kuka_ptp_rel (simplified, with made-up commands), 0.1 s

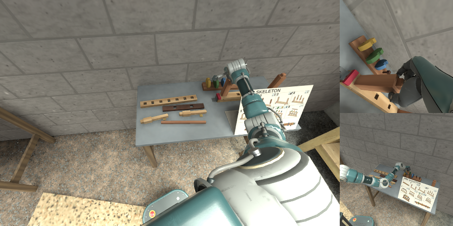R joints 21 47 4 61 15 -53 -4, 526 -671 192, -15 -45 -88, 94 -35 2, 22, tips 12 20 124, 15 70 125, 7 45 62, -10 43 56, -22 42 51. Torso joints 818. Base. Head -27 56. Camera 116 -38 788, 50 -25 -83, -45 -89 0

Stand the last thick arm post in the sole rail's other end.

PTP_REL {A1 -0.27, A2 0.57, A3 0.37, A4 1.29, A5 0.50, A6 -1.21, A7 -0.11}
GRIP(33.3)
SET_thumb({thumb_x 0.9, thumb_y -0.5, thumb_z 0.0})
SET_middle({middle_x 0.0, middle_y -1.0, middle_z 2.1})
SET_ring({ring_x 0.0, ring_y -1.0, ring_z 1.0})
SET_little({little_x 0.0, little_y 1.0, little_z 1.0})
